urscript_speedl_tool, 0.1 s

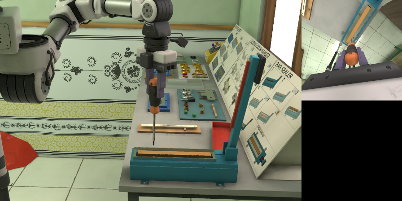R 17 336 951, -1 100 -1, 68 0 -73, 31. Base. Camera 1423, 0 36 93, 100 -1 0

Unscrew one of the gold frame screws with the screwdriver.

speedl(in_tool([-0.003, -0.001, 0.000, 0.00, 0.00, 0.00]), a=5)
rq_move(205)
set_base([0.000, 0.000, 0.00])
